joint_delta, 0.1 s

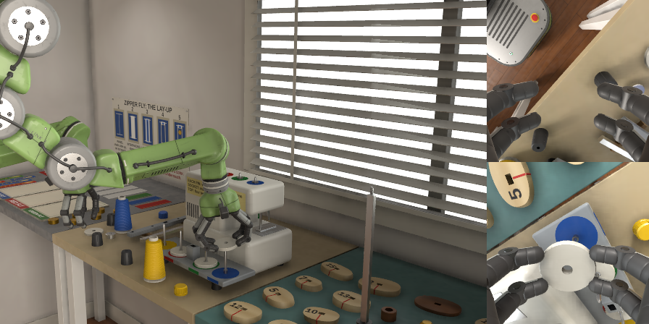R joints 18 -23 59 62 150 106 -21, 482 -311 110, 19 0 -98, -85 51 -17, 41, tips 18 -29 131, 18 28 132, -18 28 132, -18 -29 132. L joints -16 -39 45 95 138 120 14, 340 127 92, 6 0 -100, 78 63 5, 56, tips 19 36 136, 18 -36 136, -18 -36 136, -18 36 136. Torso joints 831. Base. Camera -379 -1277 606, 67 71 -22, 73 -69 1

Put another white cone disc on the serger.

R503497492504508487503485t500503499i500495499m500495499r500506498 L500500500500500500500501t500500500i500499500m500500500r500501500 B500500500
